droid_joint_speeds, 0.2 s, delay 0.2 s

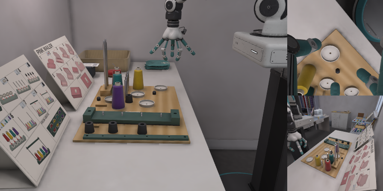R joints 42 26 118 0 36 -123, 402 -307 178, 0 0 -100, 15 99 0, 80, tips 0 -48 146, 110 -36 132, 28 39 146, -28 39 146, -110 -36 132. Torso joints 729. Base. Camera 562 1058 471, -1 -94 -35, -100 1 1

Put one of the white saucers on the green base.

[-0.07, 0.12, -0.04, 0.00, -0.08, 0.07, 0.49, 0.000, 0.000, 0.000, 0.000, 0.000, 0.000, 0.000, 0.000, 0.000, 0.000, 0.000, 0.000, 0.000, 0.000, 0.000, 0.000, 0.000, 0.000, 0.00]
